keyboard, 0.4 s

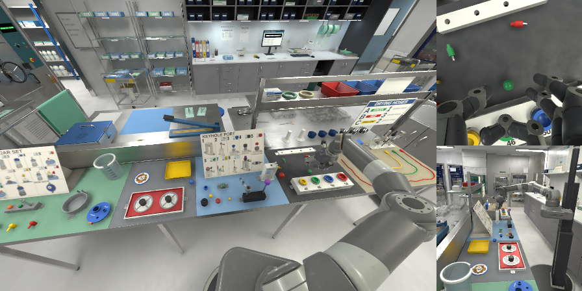R 636 750 610, 5 97 25, 98 0 -21, 61, tips 0 -43 176, 30 52 178, 0 41 178, -30 -25 119. Base. Camera 838, 0 68 73, 100 0 0

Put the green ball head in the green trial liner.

> a1 f1 w2 x1
